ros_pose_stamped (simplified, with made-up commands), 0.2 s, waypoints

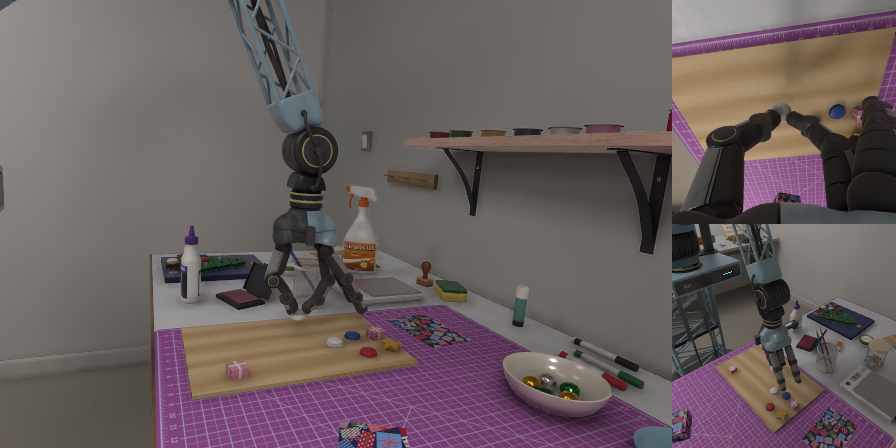R 646 -12 80, 0 0 -100, 97 -26 0, 6, tips 0 -16 176, 30 107 171, 0 13 178, -30 108 170. Camera 329 -695 344, 48 86 -15, 88 -48 7
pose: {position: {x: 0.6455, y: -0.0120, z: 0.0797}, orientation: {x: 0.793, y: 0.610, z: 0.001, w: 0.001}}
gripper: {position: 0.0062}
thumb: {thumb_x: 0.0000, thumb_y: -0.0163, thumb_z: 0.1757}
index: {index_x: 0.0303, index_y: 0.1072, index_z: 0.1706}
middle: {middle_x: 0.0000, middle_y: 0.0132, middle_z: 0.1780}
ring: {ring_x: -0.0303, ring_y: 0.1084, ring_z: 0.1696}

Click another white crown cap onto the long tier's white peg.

pose: {position: {x: 0.6465, y: 0.0150, z: 0.1185}, orientation: {x: 0.776, y: 0.630, z: 0.000, w: -0.003}}
gripper: {position: 0.0000}
thumb: {thumb_x: 0.0000, thumb_y: -0.0098, thumb_z: 0.1731}
index: {index_x: 0.0303, index_y: 0.1037, index_z: 0.1725}
middle: {middle_x: 0.0000, middle_y: 0.0019, middle_z: 0.1732}
ring: {ring_x: -0.0303, ring_y: 0.1014, ring_z: 0.1736}
